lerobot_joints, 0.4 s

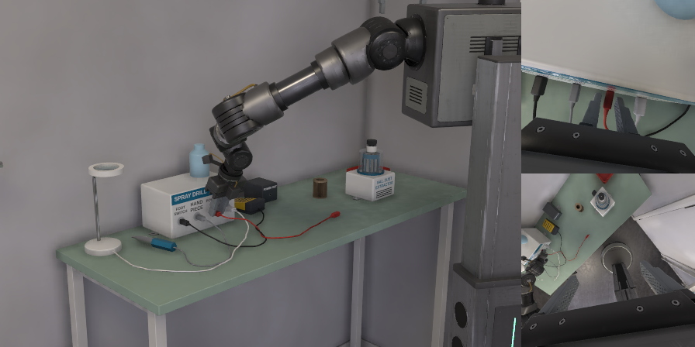R joints 156 -13 -133 82 -27 71 -158, 454 50 630, 0 0 -100, 0 -100 0, 110. L joints 14 63 -34 85 -43 -36 109, 463 592 61, 36 23 -90, 51 -86 -1, 25. Torso joints 932. Camera -1563 910 758, 94 -21 -27, -22 -98 0
{"right_j1.pos": 156.4, "right_j2.pos": -13.2, "right_j3.pos": -133.0, "right_j4.pos": 81.5, "right_j5.pos": -27.5, "right_j6.pos": 71.0, "right_j7.pos": -158.4, "right_grip.pos": 100, "left_j1.pos": 13.6, "left_j2.pos": 62.9, "left_j3.pos": -34.0, "left_j4.pos": 85.3, "left_j5.pos": -43.0, "left_j6.pos": -36.5, "left_j7.pos": 109.2, "left_grip.pos": 23, "t1.pos": 932.3}

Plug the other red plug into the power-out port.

{"right_j1.pos": 156.4, "right_j2.pos": -13.0, "right_j3.pos": -133.1, "right_j4.pos": 81.7, "right_j5.pos": -27.5, "right_j6.pos": 70.9, "right_j7.pos": -158.5, "right_grip.pos": 100, "left_j1.pos": 12.8, "left_j2.pos": 64.9, "left_j3.pos": -32.9, "left_j4.pos": 95.1, "left_j5.pos": -48.2, "left_j6.pos": -39.2, "left_j7.pos": 114.3, "left_grip.pos": 23, "t1.pos": 932.2}
